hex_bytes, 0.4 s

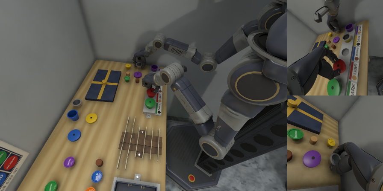R -6 568 740, -2 100 1, -89 -2 46, 30, tips 15 25 124, 24 69 126, 7 69 125, -11 42 57, -22 41 52. L 68 522 477, -1 100 2, 54 2 -84, 28, tips 15 -24 124, 24 -67 125, 6 -67 125, -10 -40 66, -21 -39 59. Base. Camera 595, 3 77 64, 100 -4 0

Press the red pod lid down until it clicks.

8007FB7FC800800800D918008008008008008008008008008008008008008008007FE80E8A2800800800B9D8008008008008008008008008007F47FF8007FD7F3801800800800
